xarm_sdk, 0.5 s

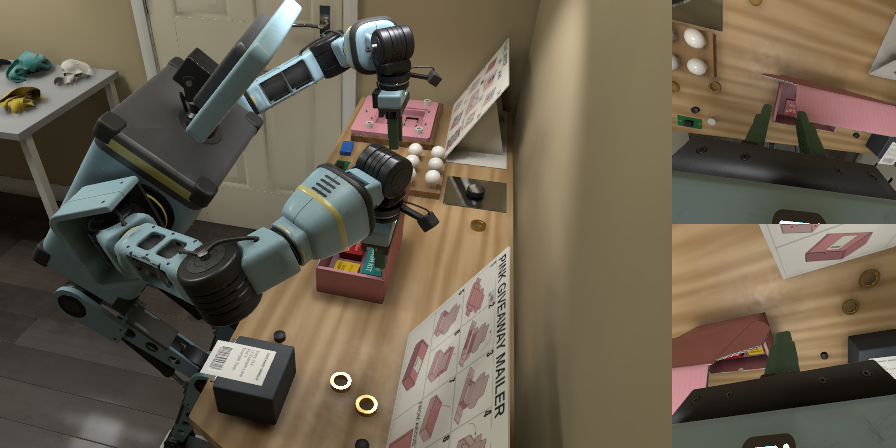R 565 -189 189, 1 11 -99, -9 -99 -11, 0. L 555 126 277, 10 -6 -99, -9 -99 5, 35. Base. Camera 627 -961 844, -15 79 -59, 98 19 0
right.set_servo_cartesian([564.5, -188.7, 189.4, -173.8, -0.1, -5.4])
right.set_gripper_position(0)
left.set_servo_cartesian([555.4, 126.3, 277.2, 177.2, -6.2, -5.1])
left.set_gripper_position(272)
base.move(0.0, 0.0, 0.0)

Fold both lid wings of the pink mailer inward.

right.set_servo_cartesian([564.4, -189.0, 189.0, -173.9, -0.1, -5.4])
left.set_servo_cartesian([587.0, 198.6, 221.5, 174.7, 0.1, -5.1])
left.set_gripper_position(0)
base.move(0.1, -0.1, 0.0)
